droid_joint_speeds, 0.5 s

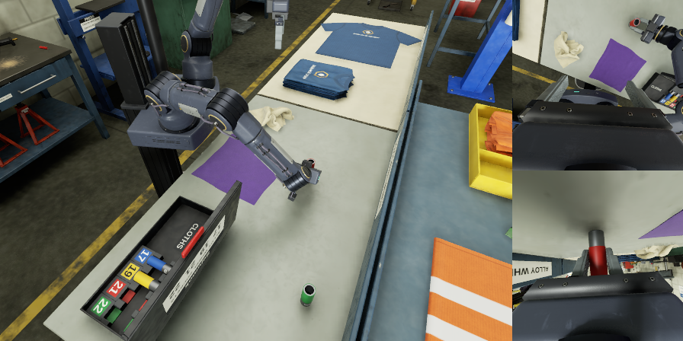R joints 31 65 4 68 40 56 52, 593 -245 46, 27 77 -58, -94 33 1, 31. L joints -45 40 -2 50 -13 104 42, 442 -61 472, 0 0 -100, 0 -100 0, 110. Torso joints 576. Base. Camera 487 -1035 855, -9 68 -73, 99 12 -1

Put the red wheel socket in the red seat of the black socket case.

[-0.01, -0.33, -0.01, 0.36, -0.05, -0.09, -0.11, 1.00, 0.00, -0.01, 0.00, 0.01, 0.00, 0.00, 0.00, 0.00, 0.000, 0.000, 0.000, 0.000]
